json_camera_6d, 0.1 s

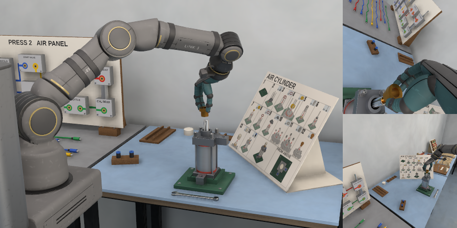R 95 -20 1463, 2 96 28, -48 -23 85, 23, tips 13 19 104, 18 56 106, 3 55 105. Base. Camera 1414, -2 -96 -27
{"arm": {"position": [0.095, -0.020, 1.463], "rotation": [-0.876, 0.154, -0.457, -0.482, -0.232, 0.845], "gripper": 0.023, "thumb": [0.013, 0.019, 0.104], "index": [0.018, 0.056, 0.106], "middle": [0.003, 0.055, 0.105]}, "base": [0.000, 0.000, 0.000]}

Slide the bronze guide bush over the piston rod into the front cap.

{"arm": {"position": [0.100, -0.017, 1.460], "rotation": [-0.877, 0.154, -0.456, -0.481, -0.230, 0.846], "gripper": 0.008, "thumb": [0.014, 0.032, 0.101], "index": [0.017, 0.047, 0.103], "middle": [0.003, 0.050, 0.103]}, "base": [0.000, 0.000, 0.000]}
